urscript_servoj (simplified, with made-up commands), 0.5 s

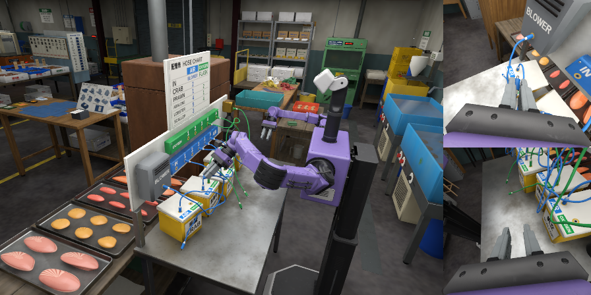R joints 109 95 73 98 107 101 -115, 428 -387 228, 7 76 -64, 100 -9 1, 28. L joints 128 54 63 119 -71 -125 -29, 527 318 308, 48 59 -65, 77 -63 -1, 12. Torso joints 794. Base. Camera 103 1255 929, 32 -84 -43, -93 -37 3
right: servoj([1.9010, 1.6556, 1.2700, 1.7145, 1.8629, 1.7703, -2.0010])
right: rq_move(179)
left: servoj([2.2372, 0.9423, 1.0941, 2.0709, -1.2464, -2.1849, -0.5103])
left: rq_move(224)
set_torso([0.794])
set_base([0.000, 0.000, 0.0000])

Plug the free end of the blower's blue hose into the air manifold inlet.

right: servoj([1.8995, 1.6545, 1.2681, 1.7127, 1.8643, 1.7686, -2.0031])
left: servoj([1.9491, 1.0605, 1.3017, 1.9553, -1.7926, -1.3093, -1.6103])
left: rq_move(255)
set_base([0.000, 0.000, 0.0005])
